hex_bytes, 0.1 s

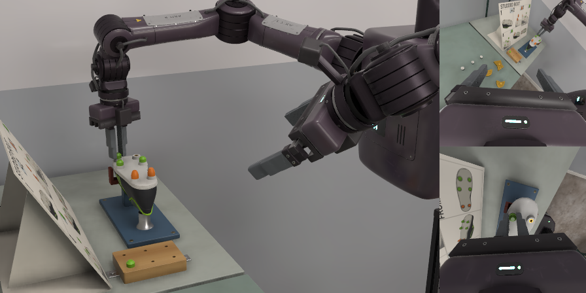R -244 504 1409, 0 100 1, 73 -1 69, 16. L 78 279 816, -60 55 59, 47 -36 81, 110. Base. Camera 656, 0 33 94, 100 1 0

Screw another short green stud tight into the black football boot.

8058038007F57FD804B89800800800800800800000800800800
